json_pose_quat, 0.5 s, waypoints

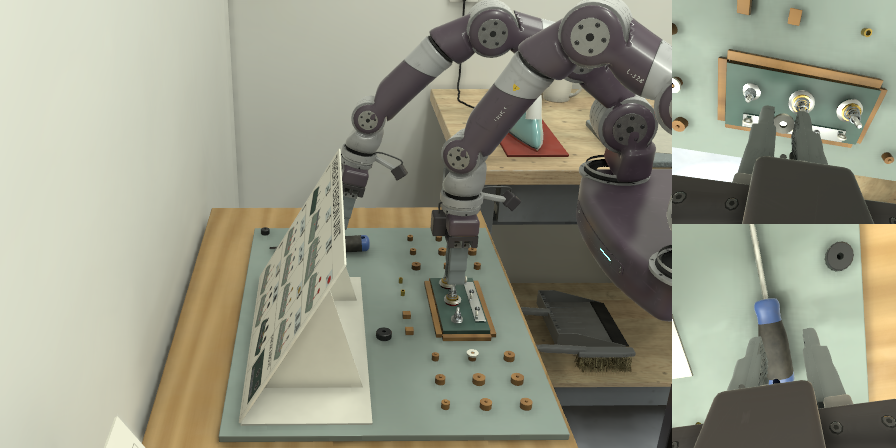R 584 -232 78, 24 1 -97, 2 -100 -1, 34. L 390 26 98, 1 1 -100, 1 -100 -1, 18. Base. Camera 604 1219 781, -1 -90 -44, -100 1 0
{"right": {"position": [0.584, -0.232, 0.078], "rotation": [0.004, -0.992, -0.008, -0.122], "gripper": 0.034}, "left": {"position": [0.390, 0.026, 0.098], "rotation": [0.005, -1.000, -0.006, -0.005], "gripper": 0.018}, "base": [0.000, 0.000, 0.000]}

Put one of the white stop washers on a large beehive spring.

{"right": {"position": [0.656, -0.297, 0.062], "rotation": [0.004, -0.985, -0.005, -0.175]}, "left": {"position": [0.388, 0.005, 0.103], "rotation": [0.001, -1.000, -0.006, -0.003], "gripper": 0.012}}
